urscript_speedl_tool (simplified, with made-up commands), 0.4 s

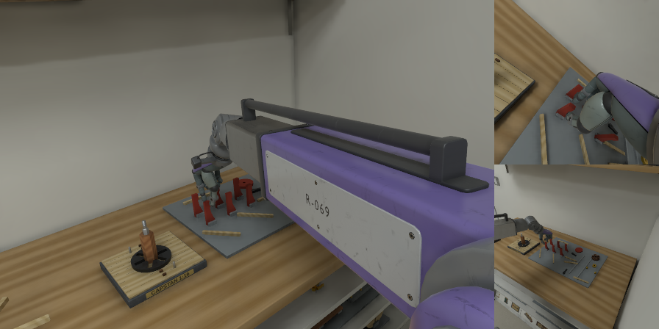R -131 413 811, 0 100 -1, -62 0 78, 7, tips 15 29 122, 15 66 123, 6 37 87, -9 31 78, -18 32 70. Base. Camera 498, -3 37 93, 100 7 0

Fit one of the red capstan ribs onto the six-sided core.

speedl(in_tool([0.001, -0.001, 0.015, 0.00, 0.00, 0.00]), a=5)
rq_move(241)
set_thumb([0.000, 0.005, 0.000])
set_index([0.000, -0.004, 0.001])
set_middle([0.000, 0.000, 0.000])
set_ring([0.000, 0.000, 0.000])
set_little([0.000, 0.000, 0.000])
set_base([0.000, 0.000, 0.000])
